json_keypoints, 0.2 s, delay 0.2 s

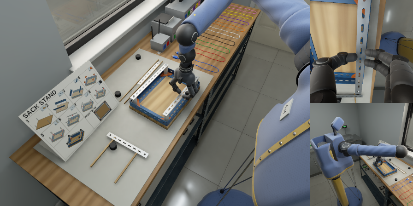R 521 -340 108, 0 0 -100, -96 26 0, 17, tips 0 -22 160, 15 17 161, -15 18 160. Base. Camera 369 443 987, 24 -59 -77, -94 -35 -2
{"arm": {"points": [521.4, -339.7, 228.4, 538.6, -344.3, 108.3, 503.3, -334.7, 108.4], "thumb": [0.0, -21.6, 160.1], "index": [15.2, 17.5, 160.5], "middle": [-15.2, 17.5, 160.4]}, "base": [0.0, 0.0, 0.000]}

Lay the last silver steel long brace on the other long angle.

{"arm": {"points": [521.0, -339.6, 225.8, 531.3, -342.3, 105.7, 510.0, -336.5, 105.8], "thumb": [0.0, -1.2, 145.7], "index": [15.2, 1.5, 151.5], "middle": [-15.2, 1.4, 151.4]}}
